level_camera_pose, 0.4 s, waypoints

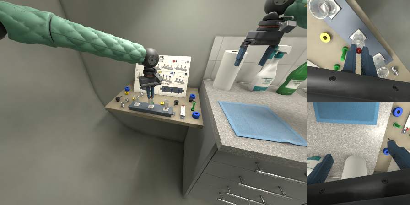R 439 126 486, 0 100 0, -100 0 -8, 110. L -20 319 514, 0 100 0, -94 0 -34, 11. Camera 428, 0 58 81, 100 0 0
R610532372500600500400500492110 L495580378500600500406500466011

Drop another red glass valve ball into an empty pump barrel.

L495580378500600500406500466019
